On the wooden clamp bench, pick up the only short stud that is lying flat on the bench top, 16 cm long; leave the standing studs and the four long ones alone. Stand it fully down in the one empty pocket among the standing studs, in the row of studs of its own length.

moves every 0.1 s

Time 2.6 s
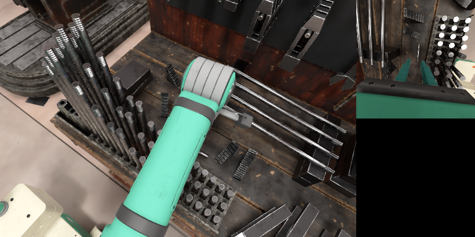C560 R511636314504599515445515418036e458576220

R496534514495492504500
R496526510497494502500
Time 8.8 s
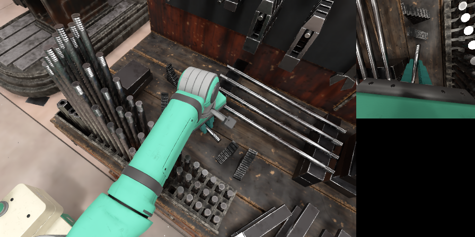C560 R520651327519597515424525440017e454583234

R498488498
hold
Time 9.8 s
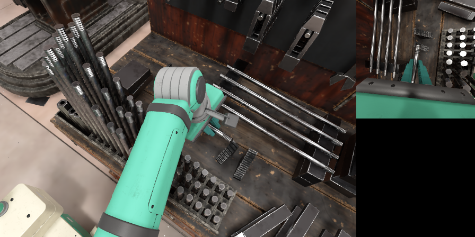C560 R522630314539590519445539426017e460571210

R504457469498484483500
R502462470498484482500
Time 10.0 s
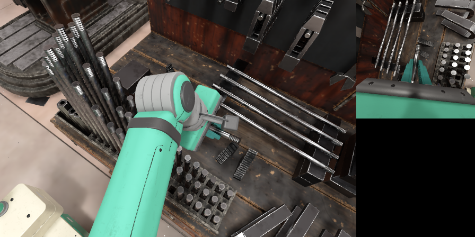C560 R523621308548585523460544420017e461565199

R499467470498484481500
R496471470498484481500
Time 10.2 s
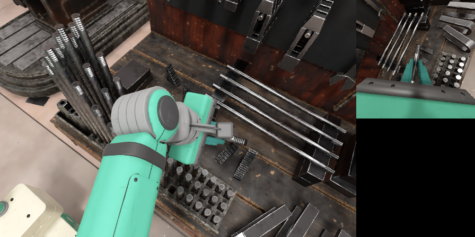C560 R523614301557578528477548415017e460561187

R492478470498484481500
R488485471498483481500
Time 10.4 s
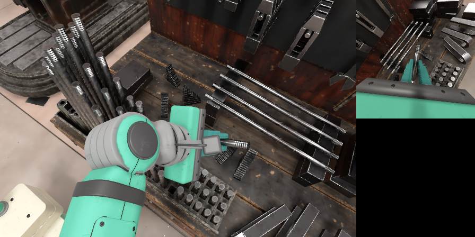C560 R522609295563569534494548413017e458558175

R482495473498483480500
R477504473498483480500
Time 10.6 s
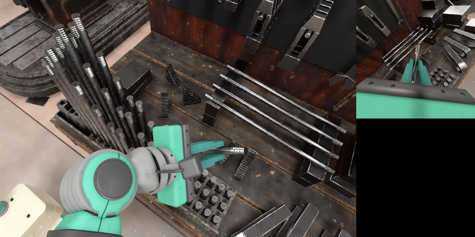C560 R518607289568560542513546412017e456558164

R473511475498483481500e488521448
R472514475498483481500
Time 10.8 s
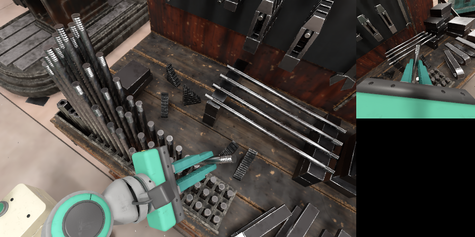C560 R513610283571550550530542414017e453562152

R471515477498483480500
R471515479498483481500
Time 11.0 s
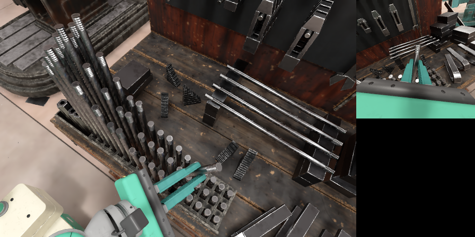C560 R506613278571541558546535419017e450569142

R478513486498487485500e485543464
R486510494499491490500e489558476
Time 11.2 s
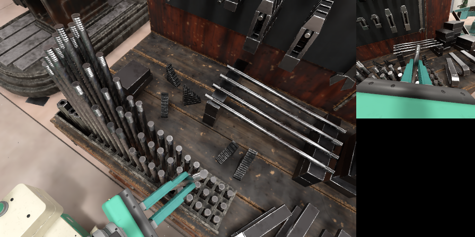C560 R501616275569533565559527424017e447578133

R490508499500493492500e488576483
R491508498500493492500e483582486
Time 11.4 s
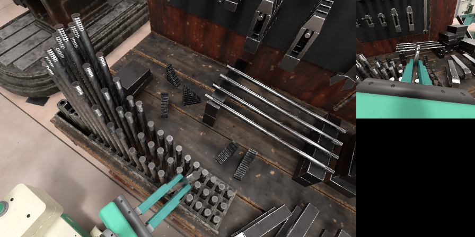C560 R499618275567530568564523427017e444593130

R491510498500492491500e478582491
R490514503499491489500e473582497
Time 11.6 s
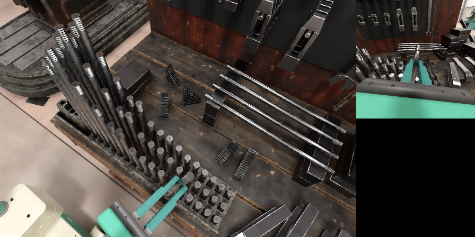C560 R497620274564526572570519431017e440610127

R489517507499490487500e471576502
R490520510499490487500e472564505
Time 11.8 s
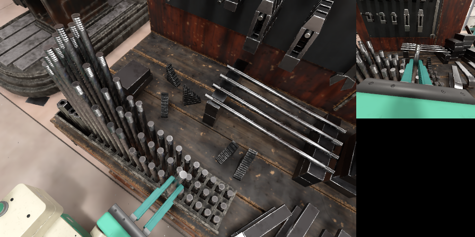C560 R494624276561521576576511436017e434626128

R492524511500491488500e475550507
R495527512500493491500e480539509
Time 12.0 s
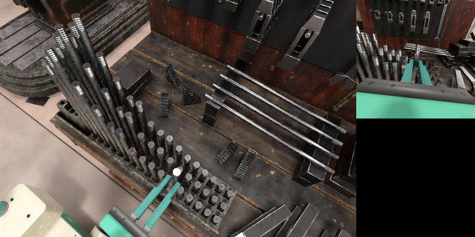C560 R493629278557516580581504441017e429637129

R500526510500496495500e485531511
R503522508e490524511
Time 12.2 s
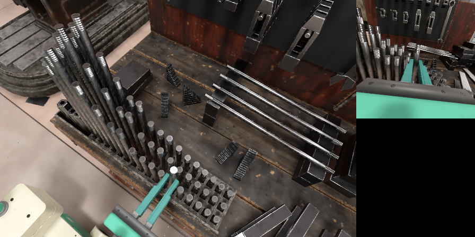C560 R493634281555514582583501444017e425644131

R503517506e493517509
R501513504e494513507
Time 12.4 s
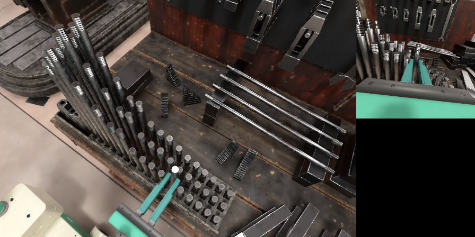C560 R493638282555514582583500444017e424648133

R501508501e494511505
R501505500e495508503
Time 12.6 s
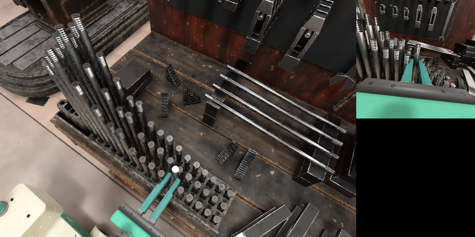C560 R493641282555514582583500444017e422650134

Re498504502
Re499502501
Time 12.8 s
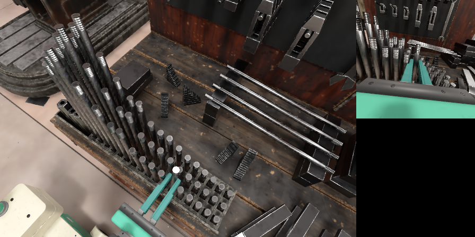C560 R494641282555514582583500444017e422651135

Re500501501
hold
R499500500e498502501
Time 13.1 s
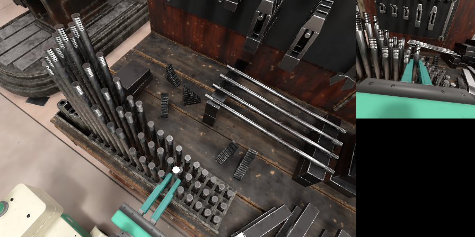C560 R494641282555514582583500444017e422651135

R499502499e495506501
R499503498e493508502
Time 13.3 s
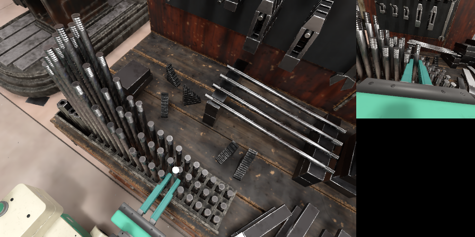C560 R493642282555514582583501444017e421652135

R500504498e493509502
R500503499e494508503
